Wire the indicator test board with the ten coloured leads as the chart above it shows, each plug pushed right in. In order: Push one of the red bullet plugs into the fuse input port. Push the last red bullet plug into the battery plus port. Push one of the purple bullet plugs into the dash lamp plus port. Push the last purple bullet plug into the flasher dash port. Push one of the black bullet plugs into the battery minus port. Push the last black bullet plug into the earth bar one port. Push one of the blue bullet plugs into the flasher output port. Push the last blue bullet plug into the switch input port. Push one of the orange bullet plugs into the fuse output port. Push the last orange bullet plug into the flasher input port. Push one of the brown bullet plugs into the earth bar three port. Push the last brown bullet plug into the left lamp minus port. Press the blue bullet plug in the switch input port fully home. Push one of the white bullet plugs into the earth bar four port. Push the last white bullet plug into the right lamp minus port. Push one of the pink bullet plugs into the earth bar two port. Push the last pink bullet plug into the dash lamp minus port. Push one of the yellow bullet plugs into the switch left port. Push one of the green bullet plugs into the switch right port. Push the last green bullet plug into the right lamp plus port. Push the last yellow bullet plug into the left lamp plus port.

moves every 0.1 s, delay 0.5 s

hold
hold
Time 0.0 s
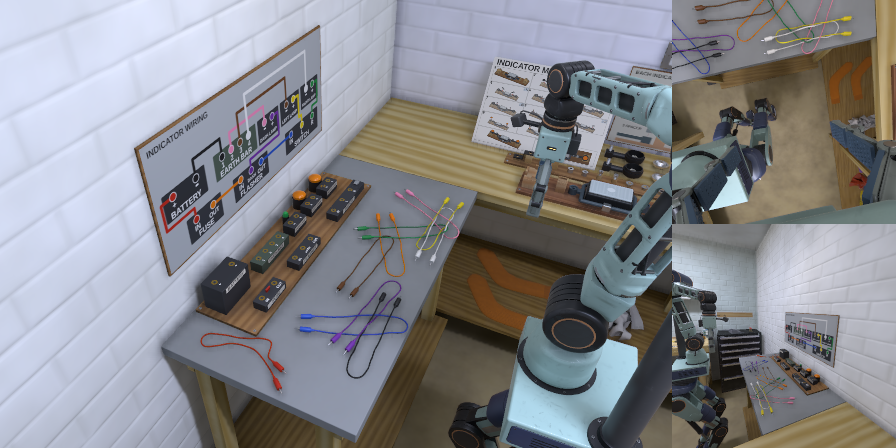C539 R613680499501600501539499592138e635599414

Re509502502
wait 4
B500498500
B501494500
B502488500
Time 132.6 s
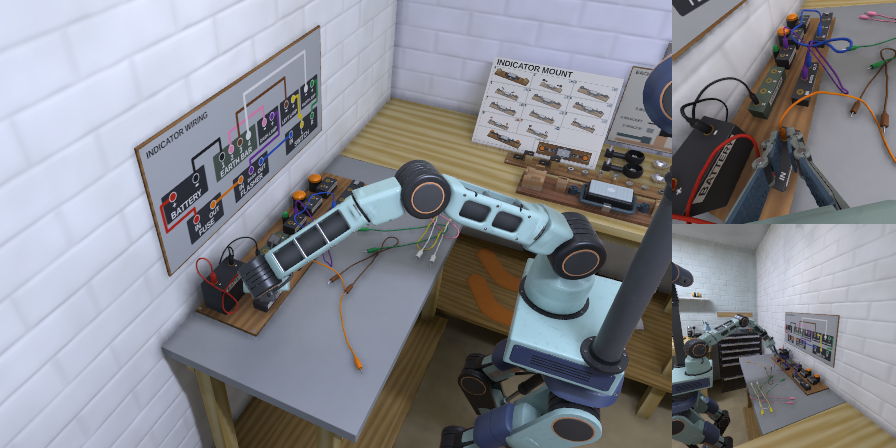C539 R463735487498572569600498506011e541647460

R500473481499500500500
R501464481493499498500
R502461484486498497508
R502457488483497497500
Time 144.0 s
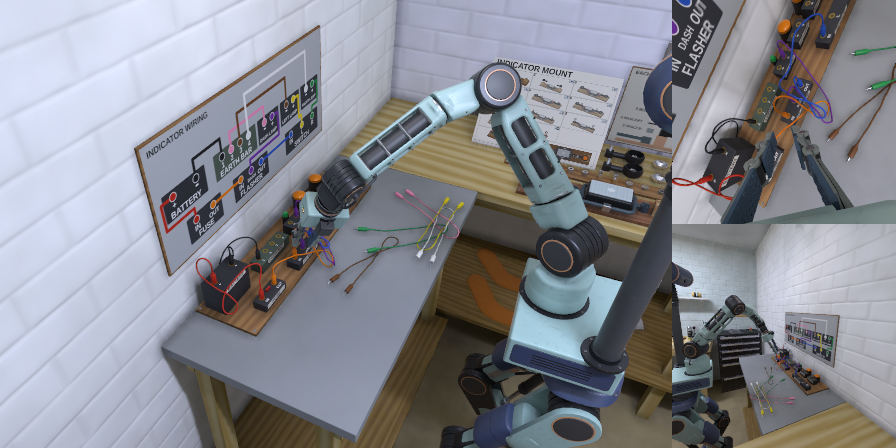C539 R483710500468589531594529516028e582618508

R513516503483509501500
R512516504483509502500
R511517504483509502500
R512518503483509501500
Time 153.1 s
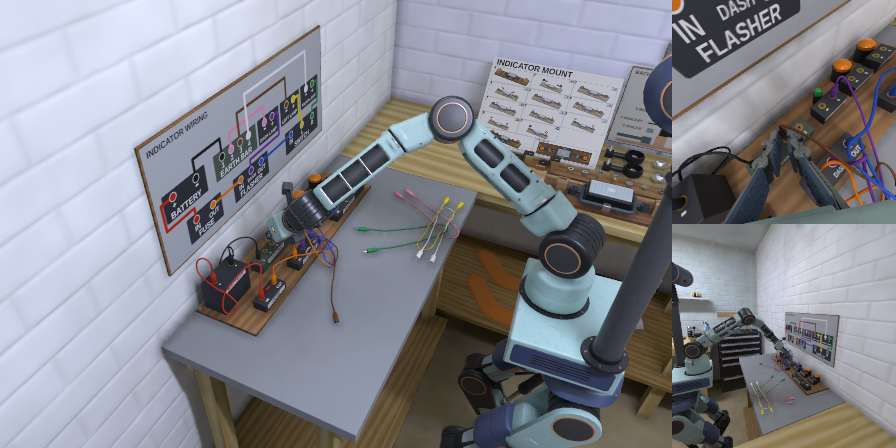C539 R459730522462573557583500556011e560636506

R502520495496500497500
R502519495
R502518496
R501509498497499498500
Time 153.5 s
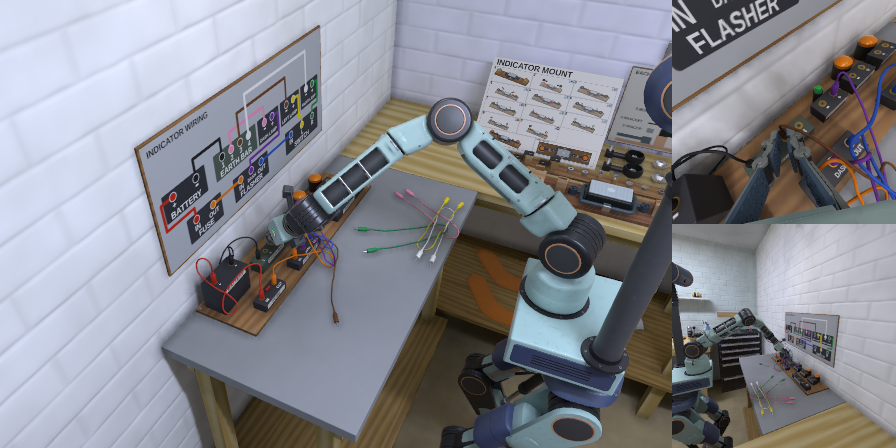C539 R460733522462573557583500556011e559638506

R500501500499499499500
R500499500
hold
R500499500500500500500
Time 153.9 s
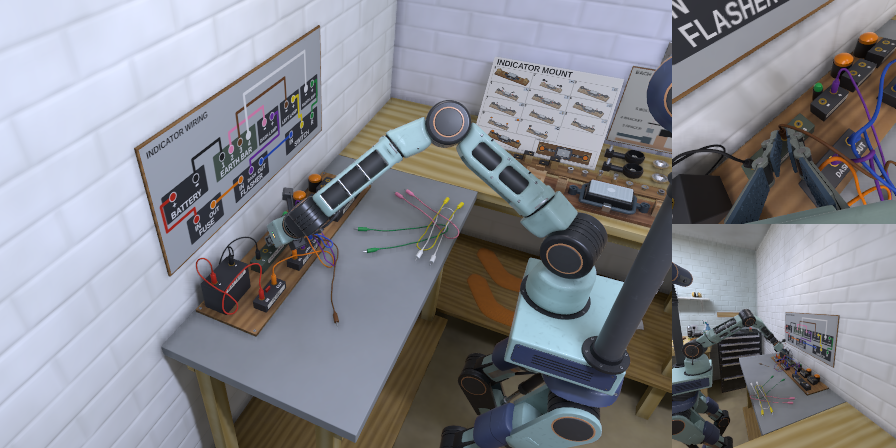C539 R460733522462573557583500555011e558638506

hold
hold
R500499500500500500510
R501499499500500500509
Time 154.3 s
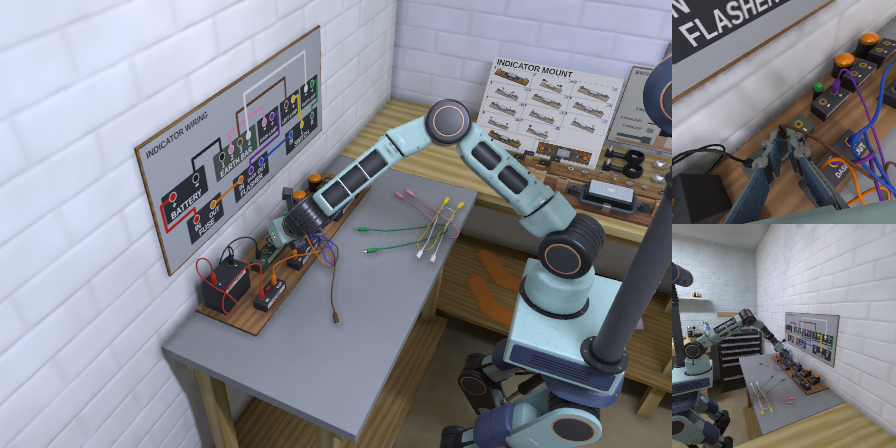C539 R460733522462573556583500556011e559638506

R502497497
R504493494
R507483489
R510474485499501500500e511483496
R510466484493502497500e515483501
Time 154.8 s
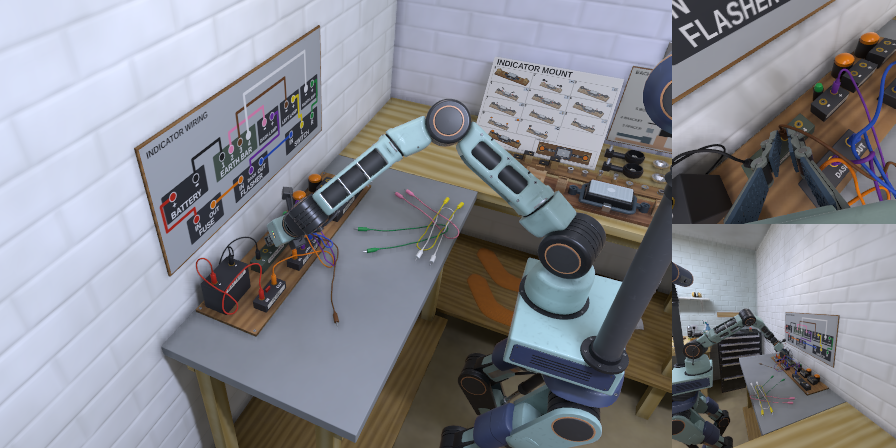C539 R460733522462573556583500556020e559637506

R509462486486504494508e517486505
R507459488483504494500e515490507
R507459487482504493500
R512466482482504493500
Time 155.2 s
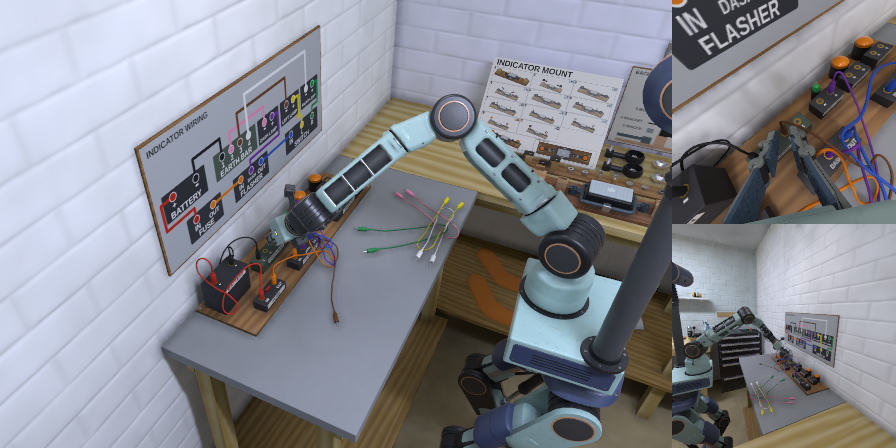C539 R463726518462573556583500556020e562632504

R518476476483505493500
R522488472483505493500
R523499470483504493500
R525507470482504493500
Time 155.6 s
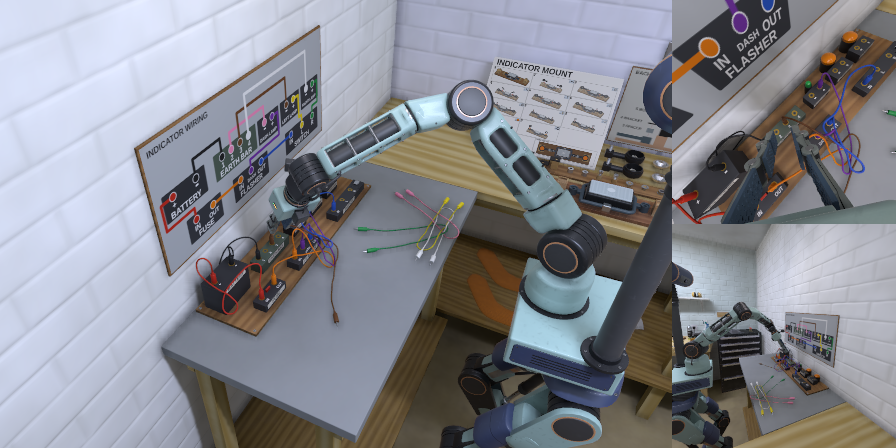C539 R467708512472587540586505551028e569627507

R524512470482505493500
R523516472482505492500
R522520473482504492500
R522523474482504493500
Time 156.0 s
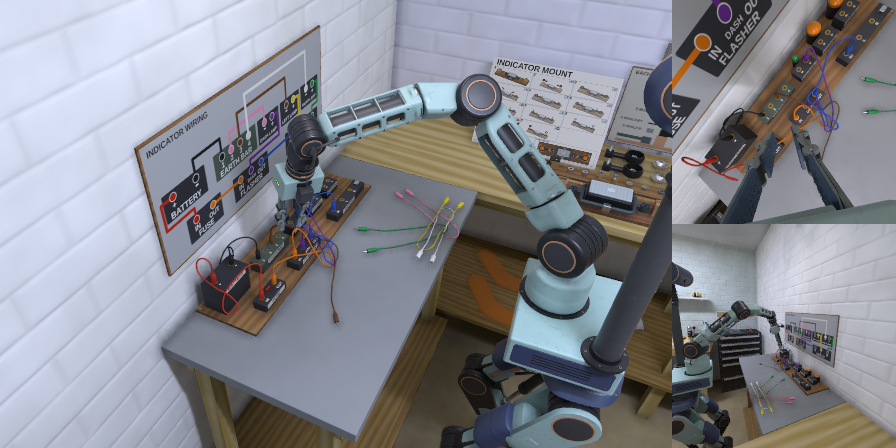C539 R477703499485598515590508543028e572626509

R521525476483505493500
R520528477482505493500
R518529478482504493500
R517531480482504493500
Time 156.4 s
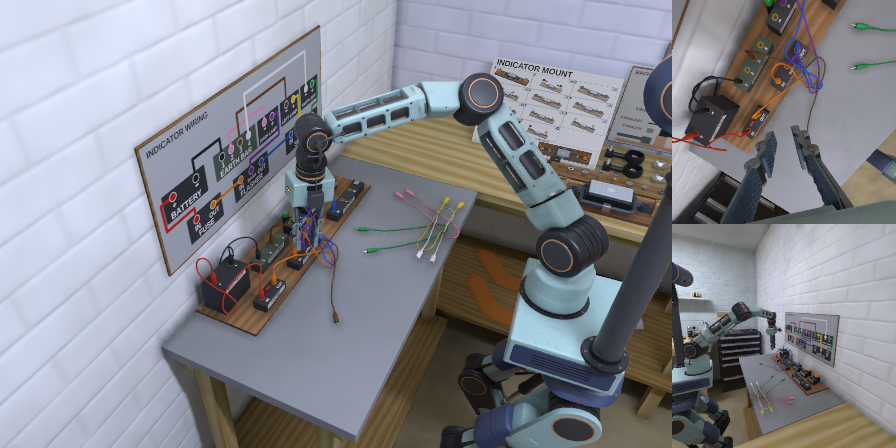C539 R487710487496599490594508535028e574630516

R515532482483504493500e500540525
R512532486483504493500e500549526
R508529492483504493500e501548522
R505520496486504494500e501542516
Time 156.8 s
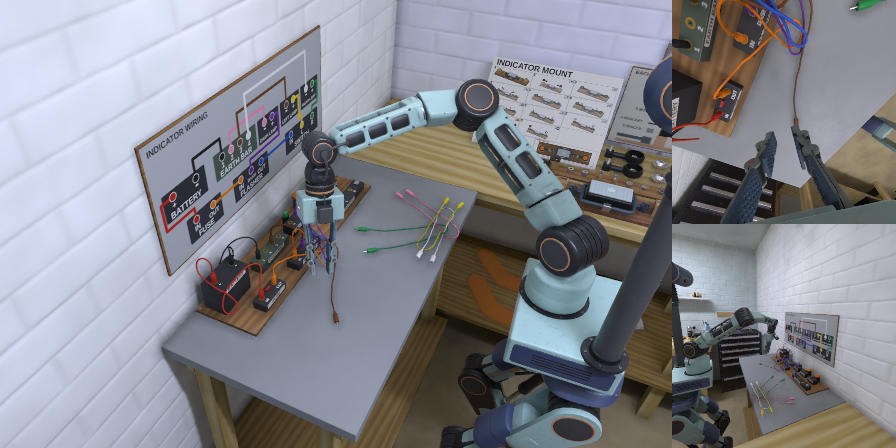C539 R495720478504595468596506527028e576639525

R503513497490503496500e502535512
R501506499495501498500e501521506
Re500508502
hold
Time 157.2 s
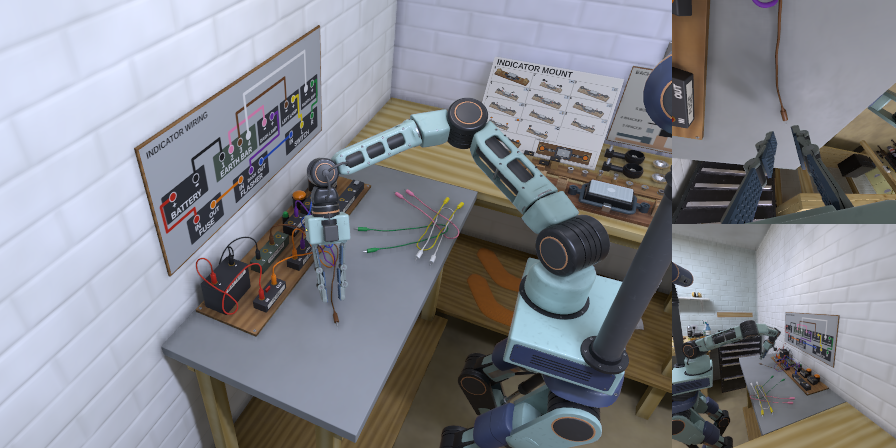C539 R500733472510583445598502521028e576658535

hold
R501508500500501500495
R501516501
R500517501
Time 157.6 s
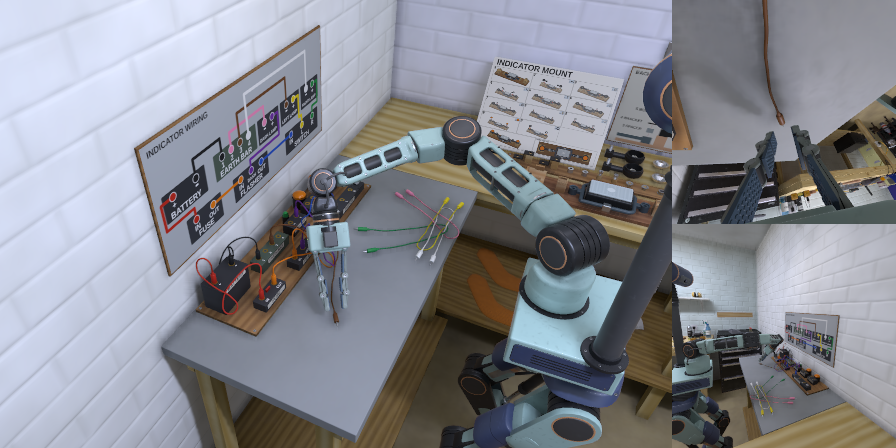C539 R501736472512577437598499518028e576668538

R500514500
R500509500501500500500
R500506500
hold
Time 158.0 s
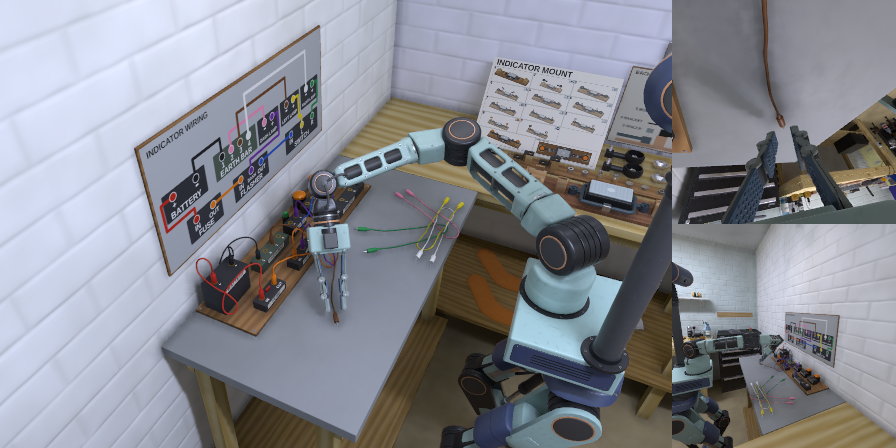C539 R501741472512577437599499517023e576669539

R500501500
R500501500500500500477
hold
hold
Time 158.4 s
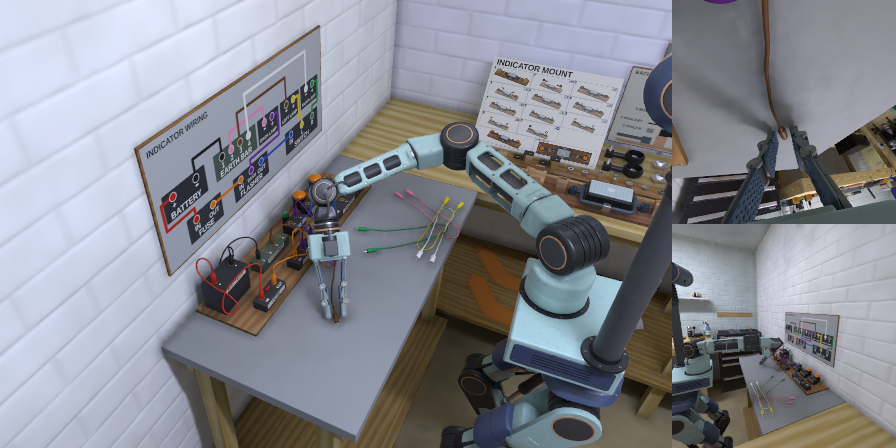C539 R501744472512577437598499517023e576671539

hold
hold
hold
hold
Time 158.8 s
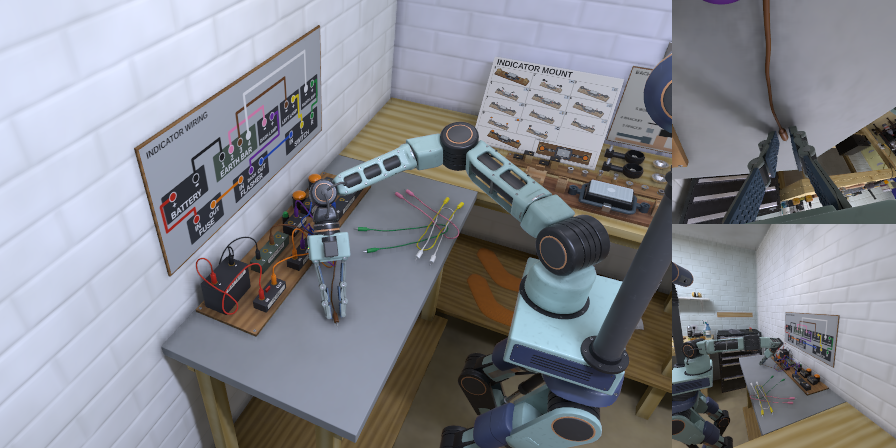C539 R501744472511577437599499517012e576672539

hold
R501494501
R501485503501500501500
R503470506505499503500
R505459510510498504500
R509454518515496505500
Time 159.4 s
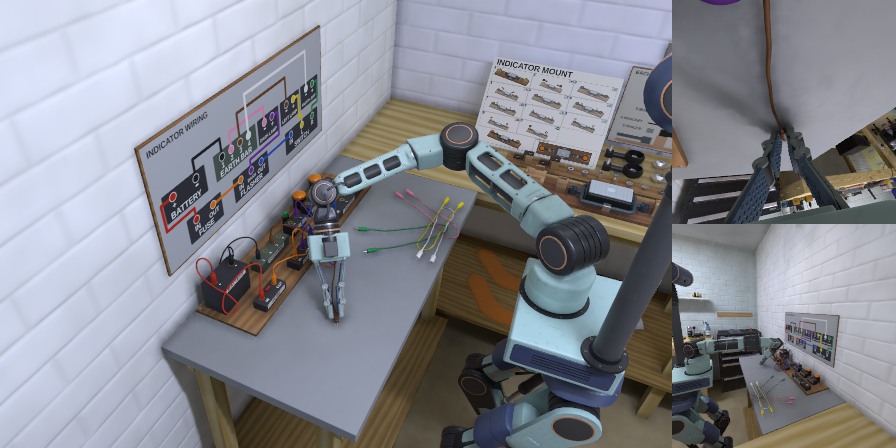C539 R501744472511577437599499517011e576672539

R513456527516496505500
R517467538516496506500
R520481545516496506500
R521491548516496506500
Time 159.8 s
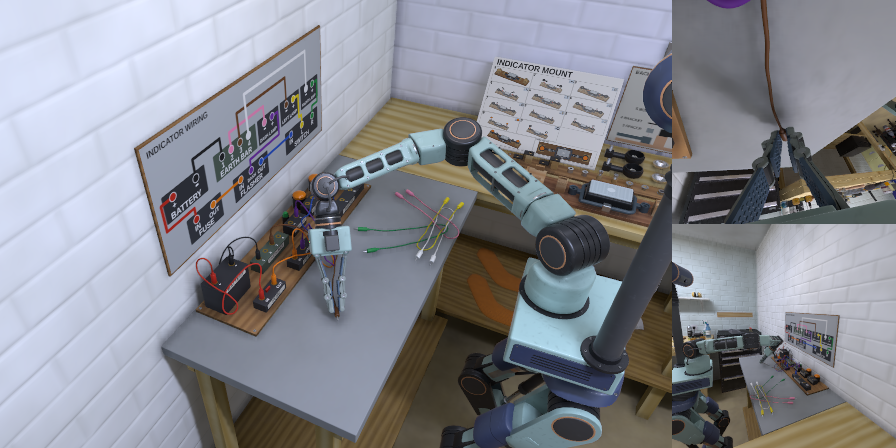C539 R502735474509580441598502518011e579662539

R521497549516496506500
R519498551516496506500
R515497553517496505500
R508493553517496505500
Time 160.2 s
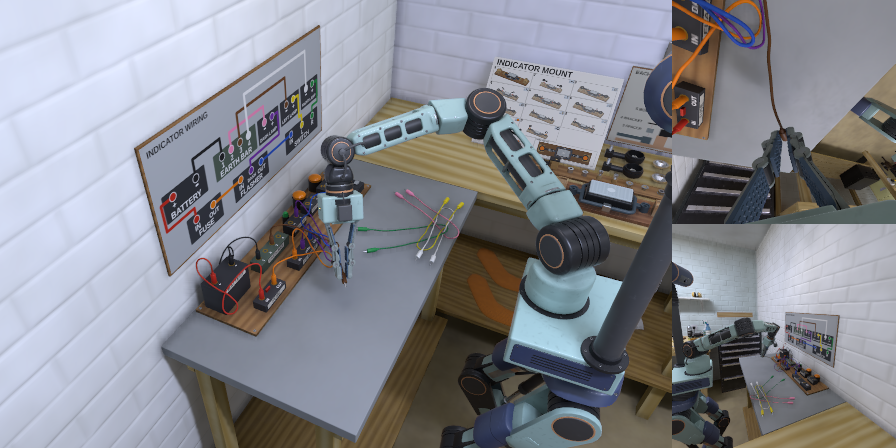C539 R509719490503594466597506525011e592643537

R501490553517496506500
R495487552517496506500
R490485551517496506500
R486485551517496507500
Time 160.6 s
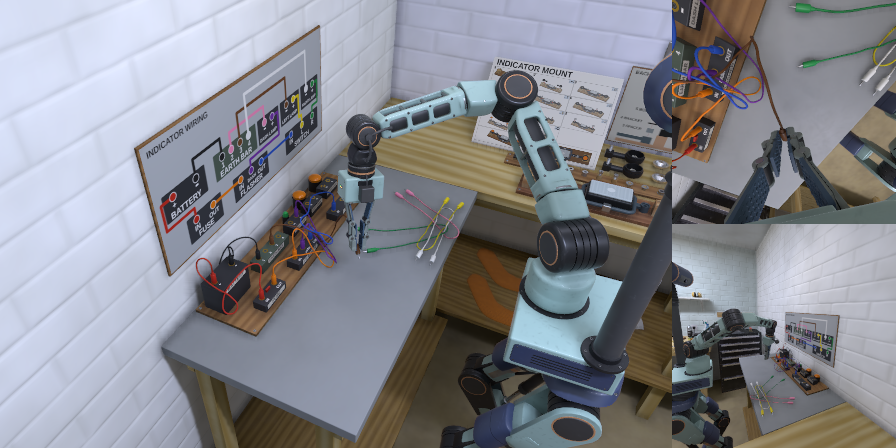C539 R517717512495599489594508532011e606635537

R483486549517497507500
R476490546517497507500
R468495542517496507500
R460502536518496507500
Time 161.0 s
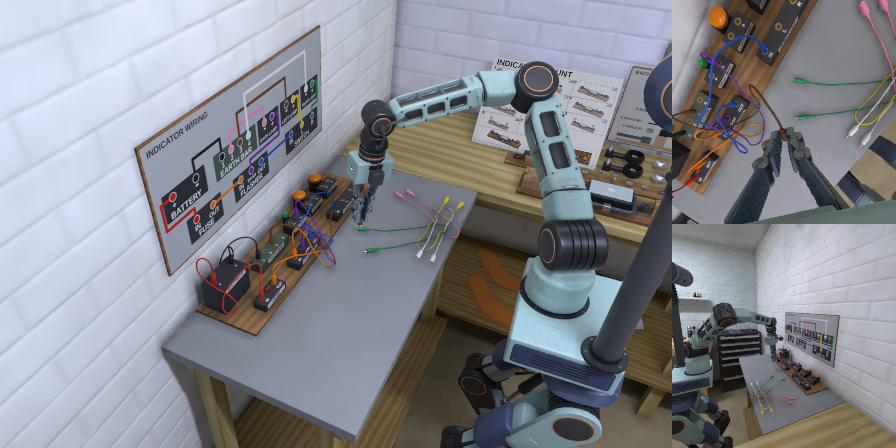C539 R515712535486598513591508540011e611630534

R455509529518496507500
R454520523517496507500
R459530519517496507500e466521503
R470537513517496507500e472522504
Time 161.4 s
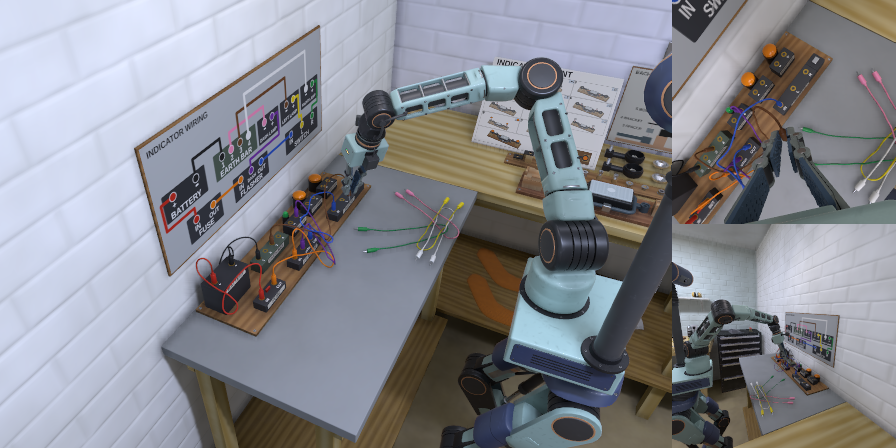C539 R507708553477592532589507546011e609629532

R482538506516496507500e479520504
R492529500510497505500
R496519498
R499509499
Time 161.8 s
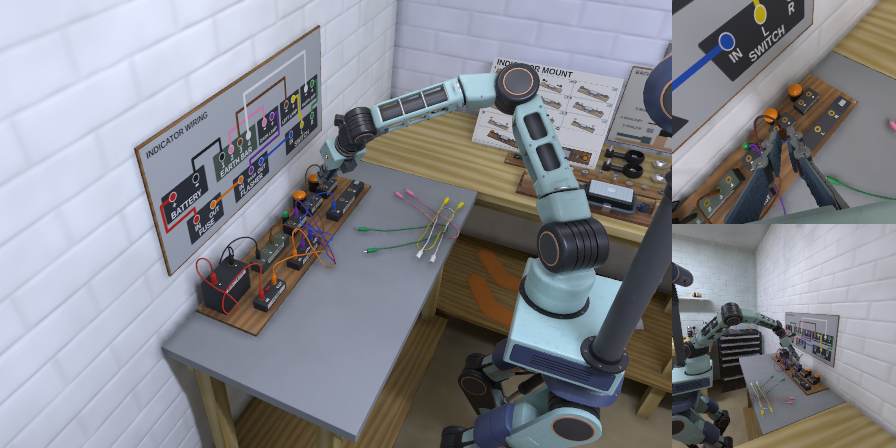C539 R488713565466579552585502552011e594634532

R500504499
hold
hold
R500500500
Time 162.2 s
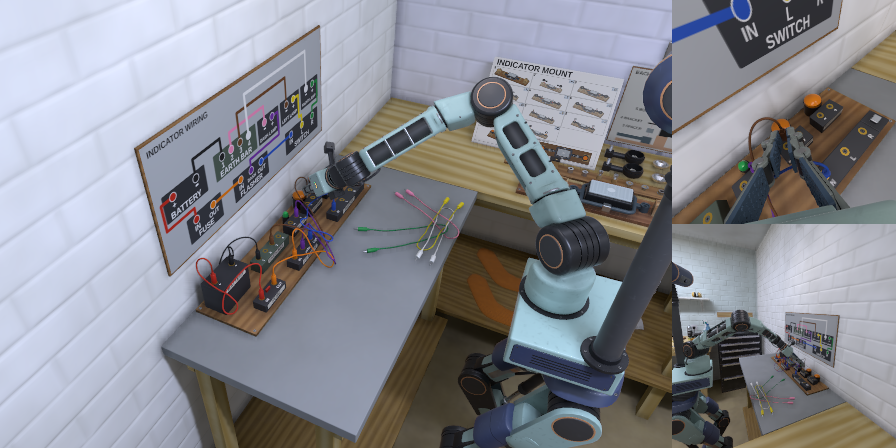C539 R481726568458564564583499556011e588641534

R500500500
R500502499
R500504499501500501500
R501505499
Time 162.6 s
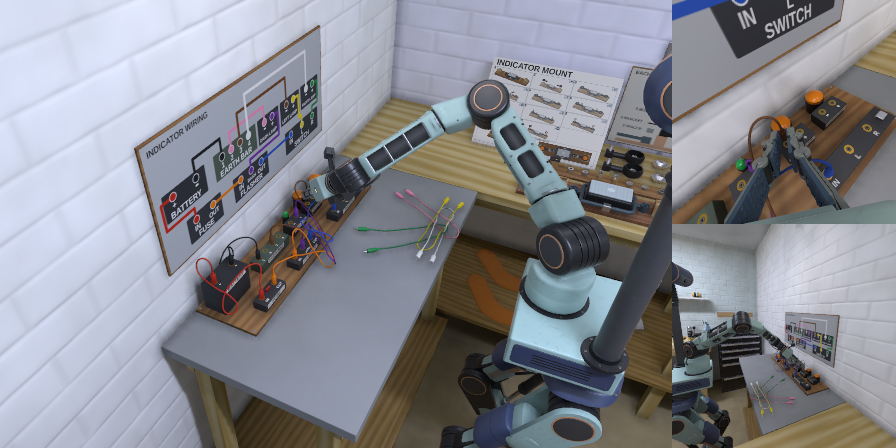C539 R481728567458565563583500556011e588641534

R501505499
R500505500
R499507500
R500511499499500499500
R501516498498500498500
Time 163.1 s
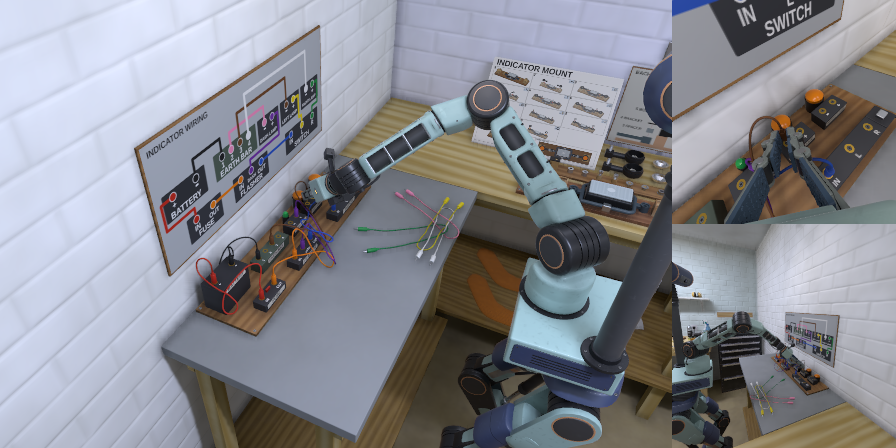C539 R481729567457564564583500556011e587642534

R501519497497500498500e498511505
R502521497496500497500
R502519496
R502518497
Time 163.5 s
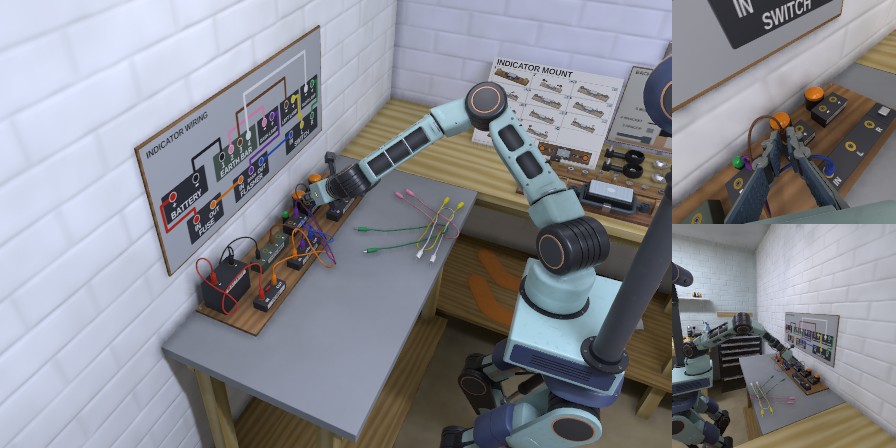C539 R481731567457563564583500556011e586643534

R501509498497499498500
R500501500499499499500
R500499500
hold
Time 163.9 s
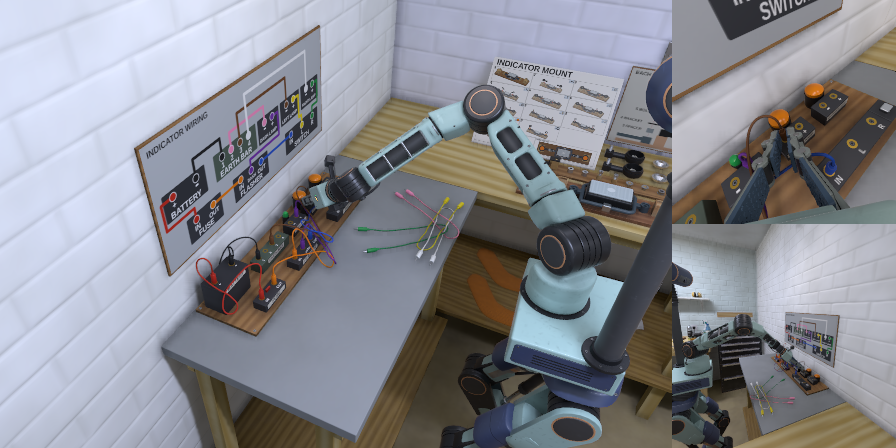C539 R481733567457563565583500555011e586645535

R500499500
hold
R500499500500500500510
hold
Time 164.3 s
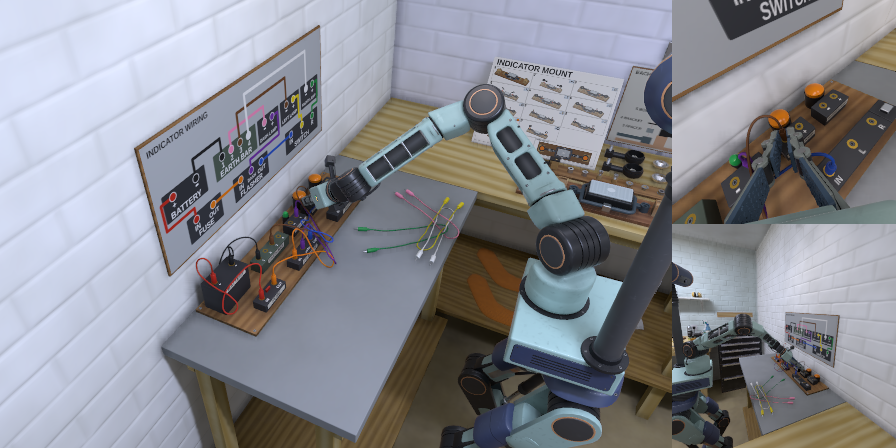C539 R481733567457564564583499556011e586644535

hold
R503497496
R507491491
R511479484500499500500e513482495
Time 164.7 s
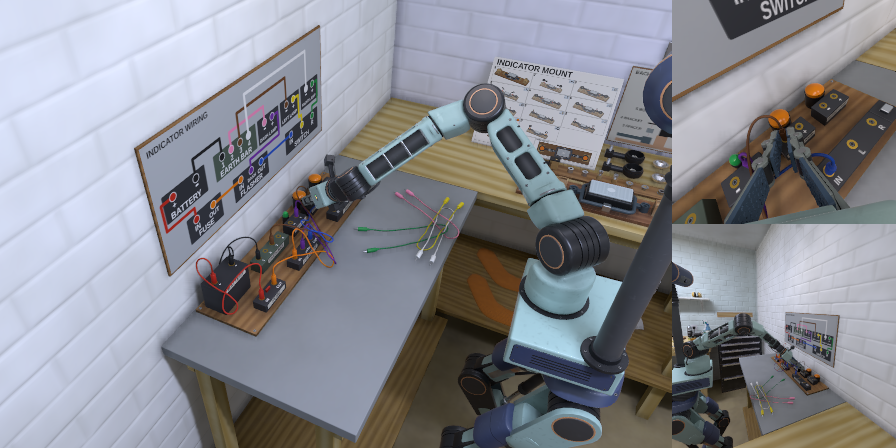C539 R481733567457564564583499556011e586644535

R513468480499498500500e519474492
R514458481498496499500e525466487
R513451483497495498500e529463483
R520451487497494498500e537464482
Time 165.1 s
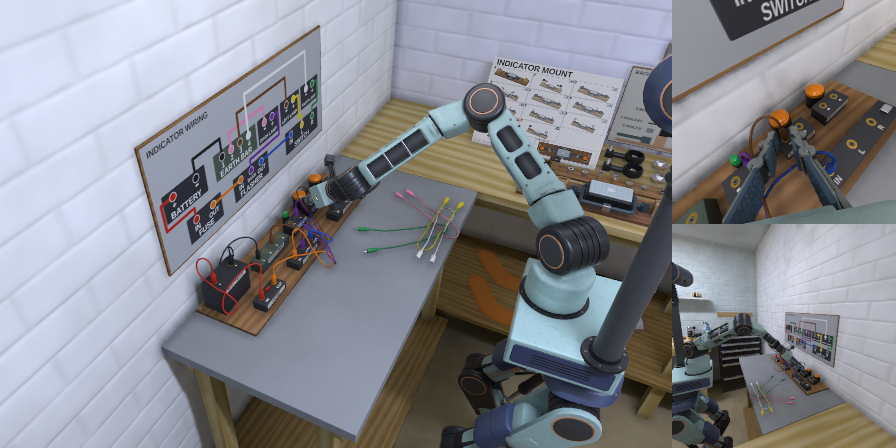C539 R482731565457564564583499556021e587642534

R529459490497494498500e544466481
R540481496497495498500e546475485
R543504500497495498500e543486493
R529528506497494498500e526504508
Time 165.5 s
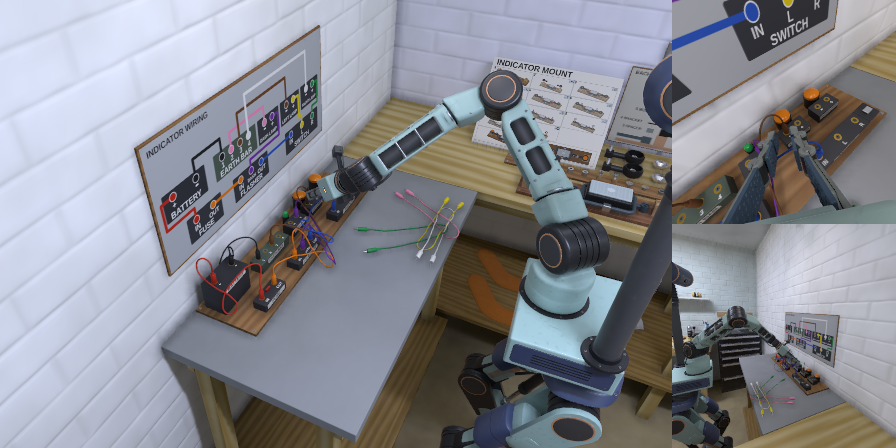C539 R488717558455565561580500560021e598628529

R511544509497494498500e506521522
R498548510497494497500e495527526
R495539508498495498500e492525522
R496525505498496499500e495517514
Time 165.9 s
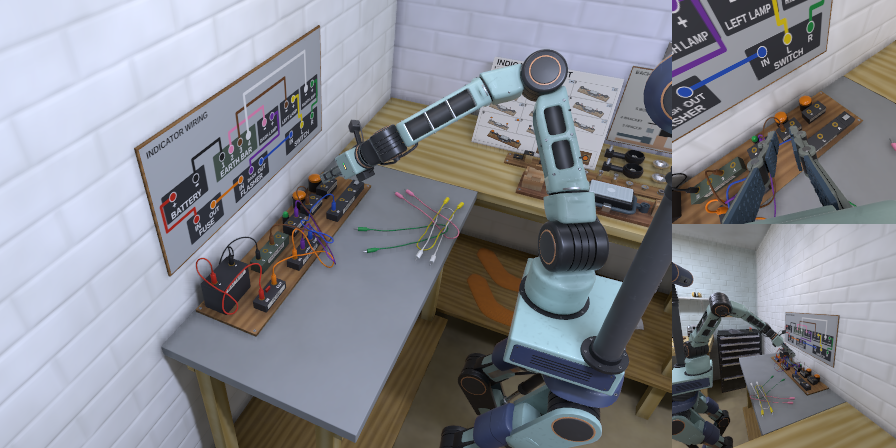C539 R504705555452569554574500567021e616618523

R497515503498497499500e498511508
R499507502499498499500
hold
hold
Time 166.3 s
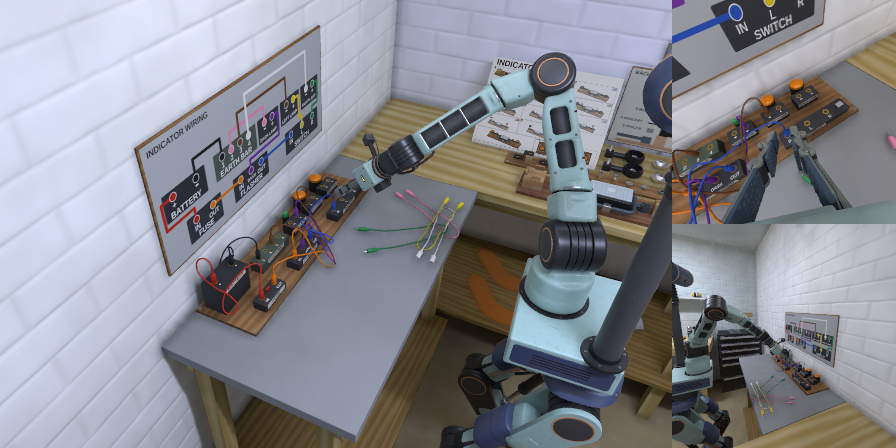C539 R505723559449572547568500573021e616627533

hold
R496507504
R492514507
R490517509
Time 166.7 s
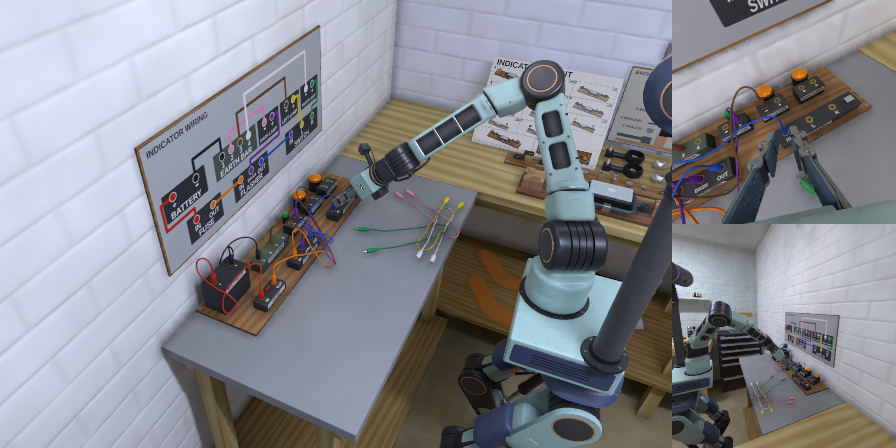C539 R505727560449574544566501576021e616630535

R491512508
R495507504
hold
hold
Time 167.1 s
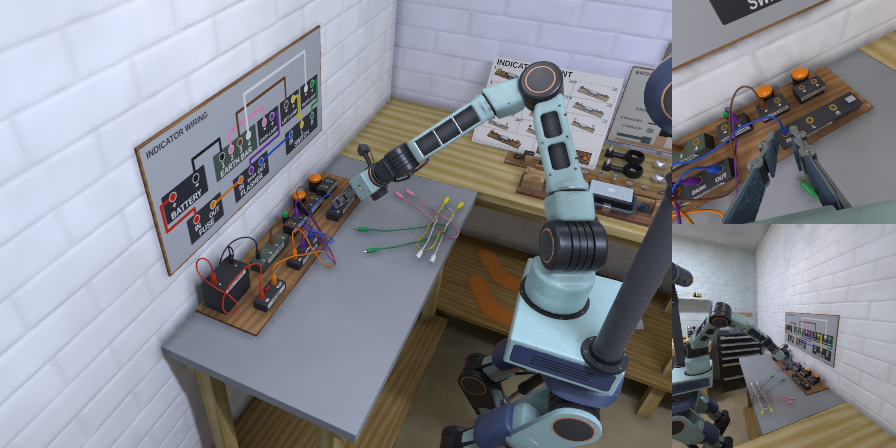C539 R503730561449574544566501575021e614633536

R500500500501500500479
hold
hold
hold
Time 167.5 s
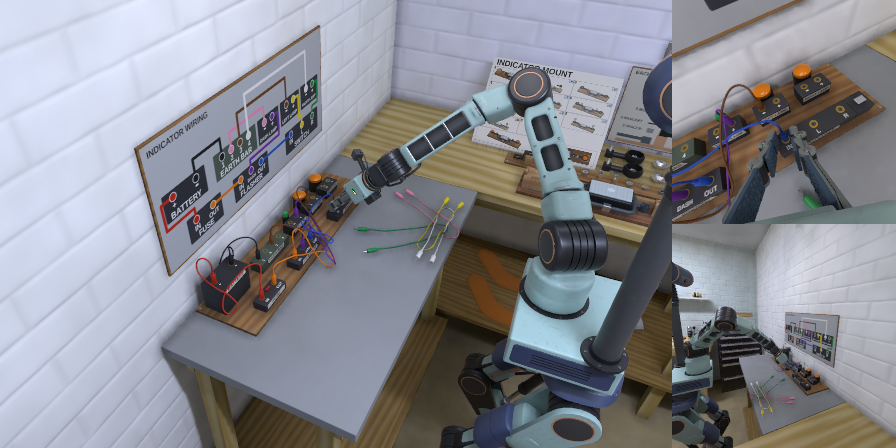C539 R500733563449574544566501575021e611636538

hold
hold
R501501499
R501505499499500499500
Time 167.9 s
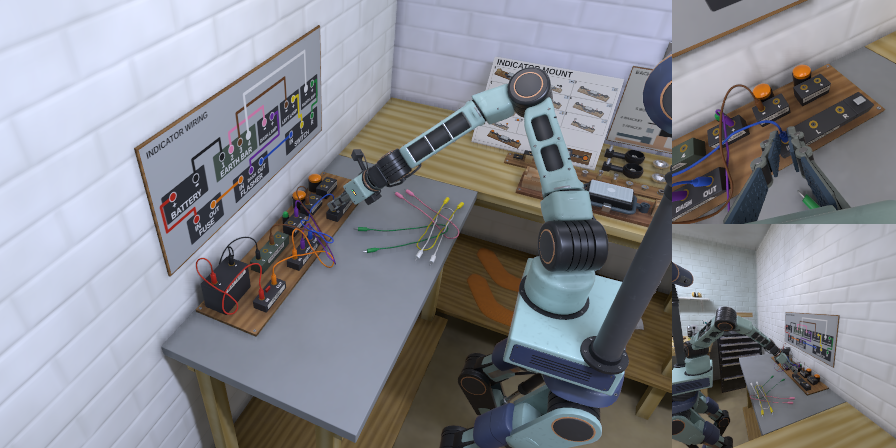C539 R500733563449573545566500575011e611636538

R502509498498500498500
R503515497497500497500e498507504
R504518496496500497500
R505519495
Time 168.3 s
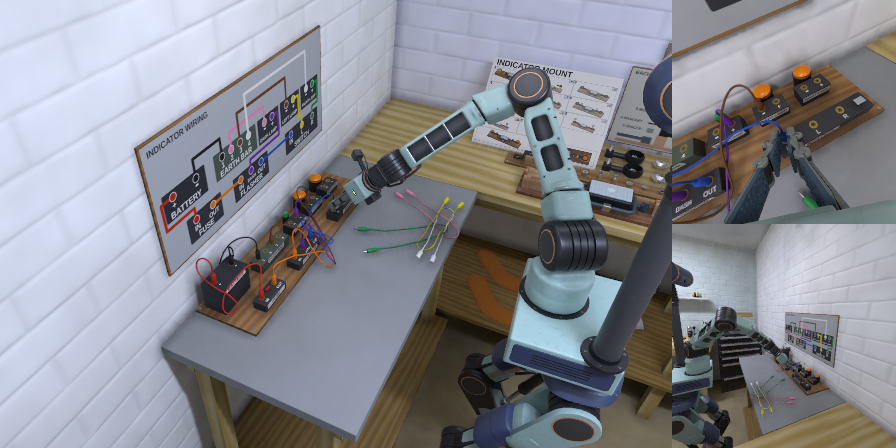C539 R500733563449573545566500575011e611636538

R506519495
R504519497
R502519498
R503519497
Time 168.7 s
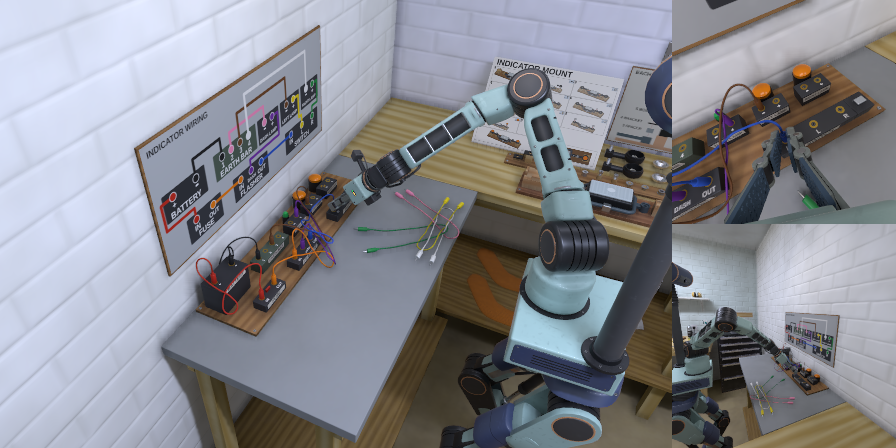C539 R500734563449573545566500576011e611637539

R503518497
R502510498498500498500
R501502499499500499500
R501500500499500500500
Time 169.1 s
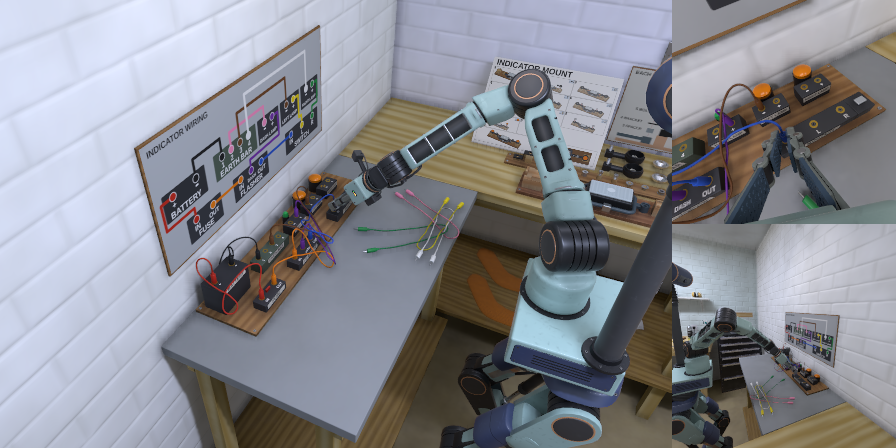C539 R500734563449573545565500576010e611637539

hold
hold
R500500499500501499510
R501500499500501500509e500502502
